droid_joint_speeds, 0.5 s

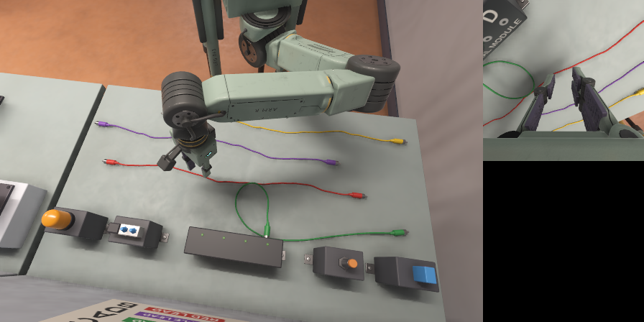R joints -26 112 69 113 65 95 -36, 558 -256 111, 5 -7 -100, -84 -54 -1, 30. Torso joints 581. Base. Camera 793 -204 677, -37 8 -93, 24 97 -1

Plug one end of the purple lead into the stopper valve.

[0.59, 0.03, 0.05, -0.04, -0.01, -0.05, 0.06, 0.75, -0.001, 0.000, 0.000, 0.000]
